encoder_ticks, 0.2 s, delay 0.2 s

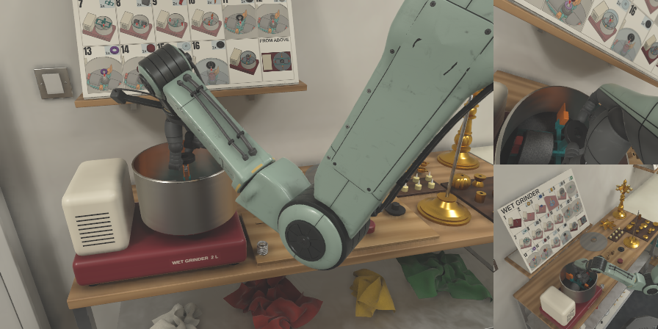R joints 9 17 110 -33 -101 52, 603 -187 225, 10 0 -99, 28 -96 3, 24, tips 22 26 129, 22 86 130, 8 54 76, -13 51 67. Torso joints 789. Base. Camera 115 381 562, 45 -78 -43, -87 -49 -3
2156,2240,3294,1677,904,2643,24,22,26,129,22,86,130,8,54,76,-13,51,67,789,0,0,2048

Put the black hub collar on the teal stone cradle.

2158,2231,3286,1683,921,2650,9,23,32,127,23,80,129,8,54,76,-13,51,68,789,0,0,2048
